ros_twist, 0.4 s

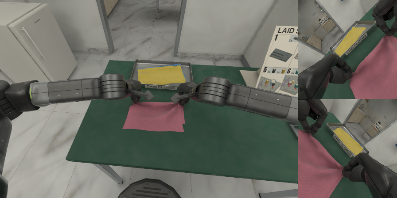R 464 -99 40, 4 -1 -100, 95 31 4, 0, tips 16 42 125, 23 47 124, 6 50 127, -10 43 56, -22 42 51. L 462 104 39, 5 0 -100, -98 19 -5, 0, tips 17 -39 125, 24 -51 126, 6 -45 124, -10 -43 56, -22 -42 51. Base. Head 6 49. Camera 94 8 516, 62 6 -78, 10 -100 0

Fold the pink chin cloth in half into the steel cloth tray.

right_twist: {linear: {x: 0.026, y: -0.001, z: -0.024}, angular: {x: 0.00, y: 0.00, z: 0.00}}
right_gripper: {position: 0.000}
right_thumb: {thumb_x: 0.000, thumb_y: 0.000, thumb_z: 0.000}
right_index: {index_x: 0.000, index_y: 0.000, index_z: 0.000}
right_middle: {middle_x: 0.000, middle_y: 0.000, middle_z: 0.000}
right_ring: {ring_x: 0.000, ring_y: 0.000, ring_z: 0.000}
right_little: {little_x: 0.000, little_y: 0.000, little_z: 0.000}
left_twist: {linear: {x: 0.027, y: 0.000, z: -0.025}, angular: {x: 0.00, y: 0.00, z: 0.00}}
left_gripper: {position: 0.000}
left_thumb: {thumb_x: 0.000, thumb_y: 0.000, thumb_z: 0.000}
left_index: {index_x: 0.000, index_y: 0.000, index_z: 0.000}
left_middle: {middle_x: 0.000, middle_y: 0.000, middle_z: 0.000}
left_ring: {ring_x: 0.000, ring_y: 0.000, ring_z: 0.000}
left_little: {little_x: 0.000, little_y: 0.000, little_z: 0.000}
cmd_vel: {linear: {x: 0.000, y: 0.000}, angular: {z: 0.000}}
head: {pan: 0.00, tilt: 0.00}
